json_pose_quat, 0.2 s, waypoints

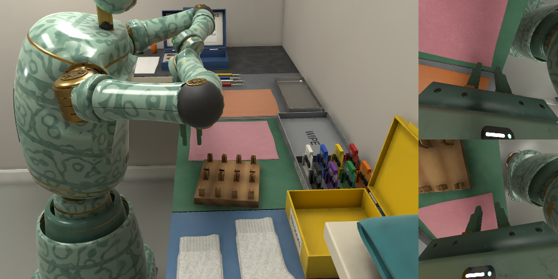R 367 -107 56, 3 0 -100, -100 0 -3, 28. L 365 108 53, 2 0 -100, -100 1 -2, 29. Base. Camera 411 -1151 595, 0 89 -46, 100 -1 -2
{"right": {"position": [0.367, -0.107, 0.056], "rotation": [0.012, -0.706, 0.708, -0.009], "gripper": 0.028}, "left": {"position": [0.365, 0.108, 0.053], "rotation": [0.010, -0.703, 0.711, -0.007], "gripper": 0.029}, "base": [0.000, 0.000, 0.000]}

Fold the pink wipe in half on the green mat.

{"right": {"position": [0.366, -0.107, 0.033], "rotation": [0.016, -0.707, 0.707, -0.011]}, "left": {"position": [0.363, 0.107, 0.031], "rotation": [0.013, -0.702, 0.712, -0.010]}}
